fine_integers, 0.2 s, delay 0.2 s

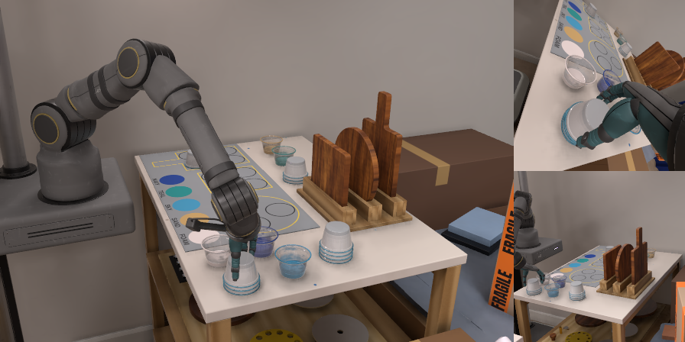R 346 -304 49, -4 3 -100, 60 80 0, 68, tips 13 -1 105, 20 79 105, 5 80 105. Base. Camera 53 -1148 616, 33 86 -38, 93 -36 0
34634,-30384,4876,-9727,-29370,-213,6794,1256,-107,10487,1982,7935,10544,521,7961,10528,0,0,0

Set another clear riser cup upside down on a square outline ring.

34654,-30385,4834,-9728,-29371,-202,4702,1262,975,10491,1982,6809,10544,521,6945,10528,8,5,-4
